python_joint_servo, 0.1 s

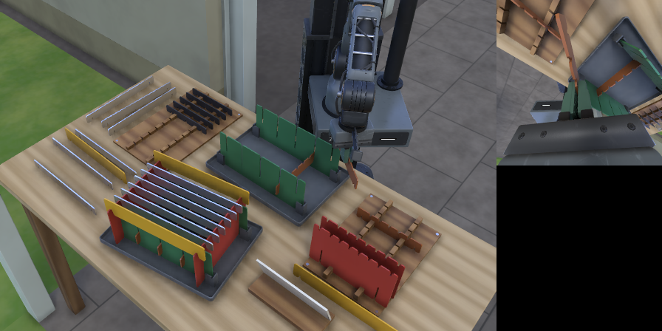R joints 11 10 106 0 64 -19, 459 -75 992, -1 0 -100, 14 -99 0, 3. Torso joints 429. Base. Camera 1446 -340 1952, -70 1 -71, 1 100 0
arm.servo_j([0.186, 0.171, 1.856, 0.000, 1.120, -0.326])
arm.gripper.move(0.003)
torso.move(0.429)
base.move(0.000, 0.000, 0.000)

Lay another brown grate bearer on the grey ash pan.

arm.servo_j([0.275, 0.128, 1.901, 0.000, 1.118, -0.259])
arm.gripper.move(0.000)
